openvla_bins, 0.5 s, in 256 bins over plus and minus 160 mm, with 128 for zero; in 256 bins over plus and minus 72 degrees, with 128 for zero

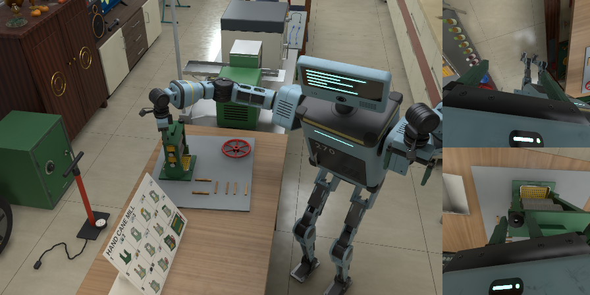R -257 -46 1904, 4 79 62, -16 -60 78, 38. L 580 81 1320, 3 79 62, -76 -38 53, 110. Base. Camera 1390, -3 -79 -62

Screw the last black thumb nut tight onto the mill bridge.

128 128 128 128 126 126 57 128 128 128 128 128 128 255 128 128 128
